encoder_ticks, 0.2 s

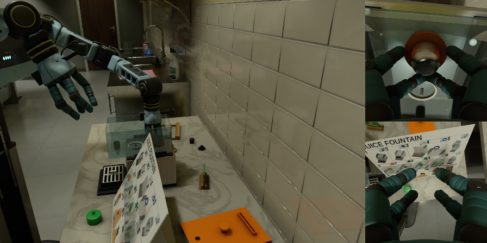R joints 91 78 -82 128 -103 75 -49, 474 -271 1208, 46 8 -89, 17 -98 0, 25, tips 19 -21 131, 19 20 131, -19 21 131, -19 -21 131. L joints 59 20 -78 63 -116 78 -26, 540 126 933, 0 0 -100, 38 -93 0, 54, tips 20 34 131, 19 -36 131, -19 -5 124, -19 9 126. Torso joints 873. Base. Camera 787 -862 1423, -12 92 -38, 99 12 -1
3083,2938,1111,3499,881,2905,1490,25,19,-21,131,19,20,131,-19,21,131,-19,-21,131,2724,2280,1163,2760,730,2932,1755,54,20,34,131,19,-36,131,-19,-5,124,-19,9,126,873,0,0,2048

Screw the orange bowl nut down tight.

3083,2937,1111,3498,881,2905,1490,25,19,-21,131,19,21,131,-19,21,131,-19,-22,131,2723,2280,1162,2760,730,2930,1748,65,20,41,131,19,-43,131,-19,-19,127,-19,22,128,873,0,0,2048
